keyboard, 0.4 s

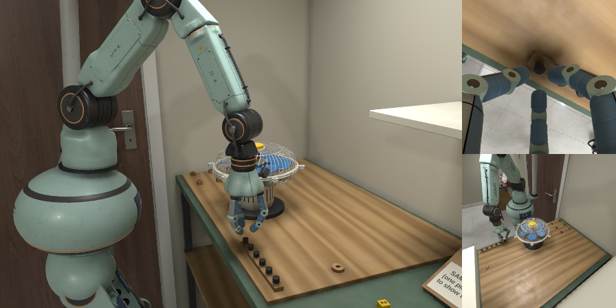R 20 423 862, 0 100 0, 37 0 -93, 23, tips 0 -20 147, 16 10 147, -16 9 147. Base. Camera 494, -1 27 96, 100 3 0

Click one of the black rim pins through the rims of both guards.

> f5
